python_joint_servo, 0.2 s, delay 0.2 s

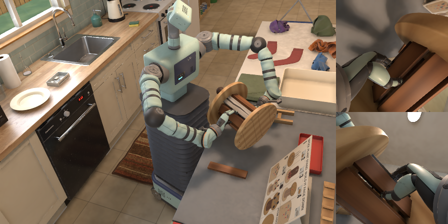R joints 75 62 -105 101 40 66 5, 449 -72 236, 14 91 -38, 18 36 92, 39, tips 14 11 105, 17 63 105, 3 63 105. L joints 90 44 -128 78 -125 -74 65, 468 62 179, -14 -91 38, 17 35 92, 39, tips 15 -16 104, 16 -68 105, 3 -68 105. Torso joints 295. Base. Camera 1111 -1137 1234, -58 55 -60, 74 67 -11
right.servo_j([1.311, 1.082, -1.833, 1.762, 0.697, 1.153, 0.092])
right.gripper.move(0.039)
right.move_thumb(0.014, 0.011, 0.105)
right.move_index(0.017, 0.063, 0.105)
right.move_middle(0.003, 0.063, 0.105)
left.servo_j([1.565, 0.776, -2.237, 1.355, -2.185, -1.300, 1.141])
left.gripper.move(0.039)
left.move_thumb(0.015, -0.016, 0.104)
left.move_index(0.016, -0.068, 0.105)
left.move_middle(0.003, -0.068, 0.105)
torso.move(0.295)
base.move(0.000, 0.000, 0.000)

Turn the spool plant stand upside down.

right.servo_j([1.336, 1.054, -1.897, 1.750, 0.855, 1.139, 0.382])
right.gripper.move(0.025)
right.move_thumb(0.016, 0.052, 0.090)
right.move_index(0.017, 0.040, 0.098)
right.move_middle(0.003, 0.052, 0.102)
left.servo_j([1.571, 0.769, -2.231, 1.347, -2.215, -1.417, 1.614])
left.gripper.move(0.025)
left.move_thumb(0.018, -0.051, 0.091)
left.move_index(0.016, -0.039, 0.097)
left.move_middle(0.004, -0.051, 0.101)
torso.move(0.297)
